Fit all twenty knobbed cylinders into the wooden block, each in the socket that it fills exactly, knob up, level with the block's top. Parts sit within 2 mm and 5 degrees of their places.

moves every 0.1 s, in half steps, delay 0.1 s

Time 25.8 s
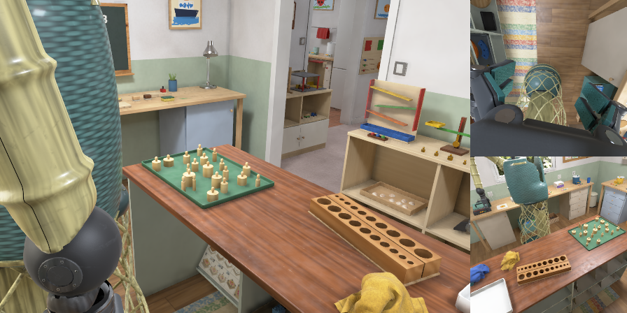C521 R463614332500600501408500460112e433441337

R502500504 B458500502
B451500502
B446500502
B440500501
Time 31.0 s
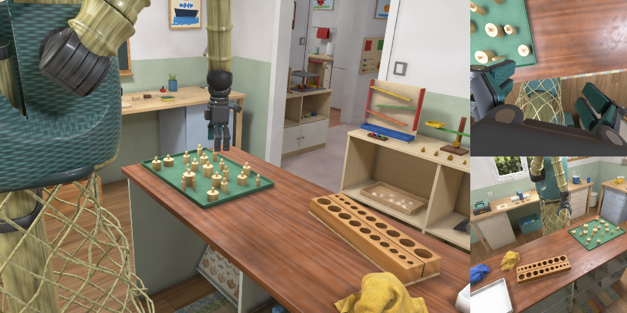C521 R488613575500600500526500403112e482442541

B511501545
B509501538
B507501531
R501502498 B505501525
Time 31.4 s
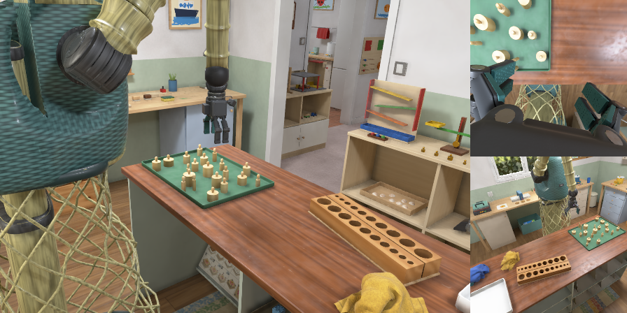C521 R485614593500600500538500408112e483442559

R502502501 B504501519
B503501512
R503502500 B501501506
hold
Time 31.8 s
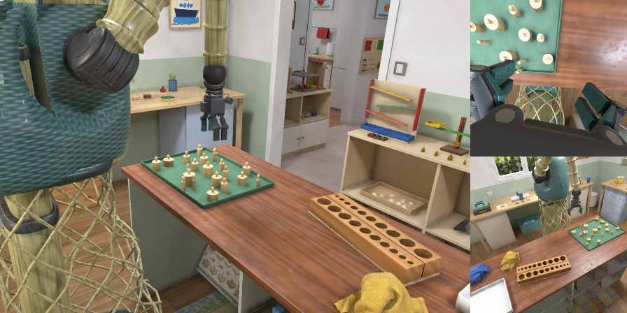C521 R483614600500600500543500410112e483442567

hold
hold
hold
hold
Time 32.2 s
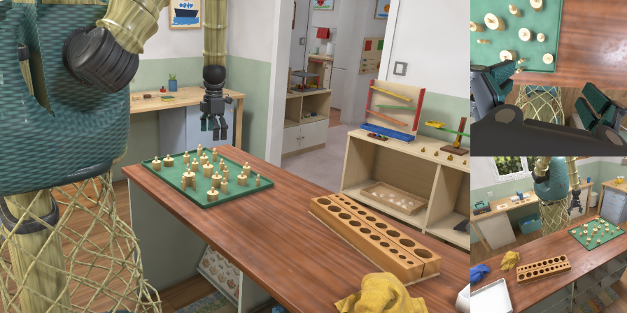C521 R483613600500600500543500410112e483442567

hold
B500500500
R502508501
R503520503e479502500
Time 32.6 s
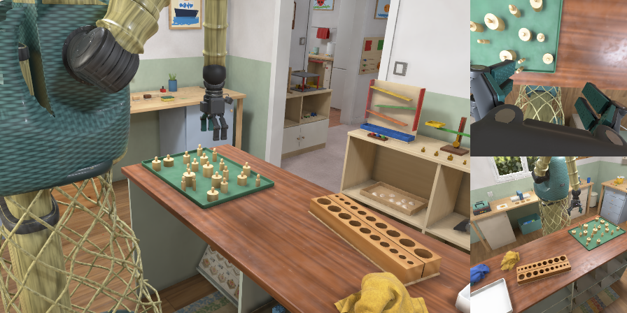C521 R483614599500600500543500410112e483442567

R503532503e479516497
R502542501e479526500
R502550501e478532510
R500550503e478532507
